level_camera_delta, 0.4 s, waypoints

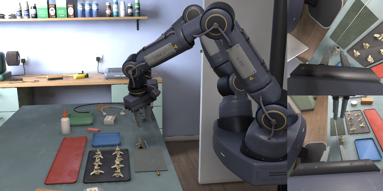R 8 362 1341, 8 68 -73, -100 2 -9, 30. L -4 374 1165, 14 96 26, -77 27 -57, 32. Base. Camera 499, 0 23 97, 100 2 0

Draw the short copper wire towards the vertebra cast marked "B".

R464548443504491502500 L493545512480553525500 B500499500
